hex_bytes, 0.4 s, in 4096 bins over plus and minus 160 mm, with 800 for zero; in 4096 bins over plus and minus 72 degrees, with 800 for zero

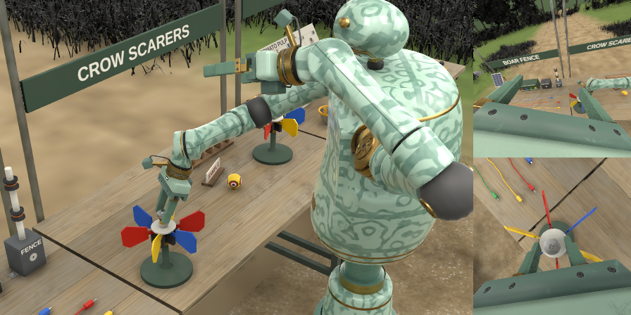R -198 1020 1436, -34 93 -15, -39 0 92, 46. L -13 485 1129, -82 32 47, 57 42 71, 110. Base. Camera 1221, 0 51 86, 100 0 0

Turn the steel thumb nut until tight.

8088038058046587FF940800800800800800800000800800800
